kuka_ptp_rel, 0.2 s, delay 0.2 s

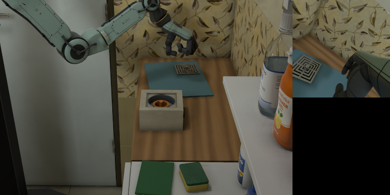R joints -56 28 88 -21 -84 30, 500 519 126, 3 0 -100, 93 37 3, 18, tips 22 29 129, 23 81 130, 8 52 90, -13 48 80. Torso joints 680. Camera 1079 -980 809, -39 79 -48, 90 44 -1

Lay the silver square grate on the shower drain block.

PTP_REL {A1 -2.32, A2 4.82, A3 -9.85, A4 -1.20, A5 3.81, A6 3.58}
GRIP(13.5)
SET_thumb({thumb_x 0.1, thumb_y 1.0, thumb_z 0.9})
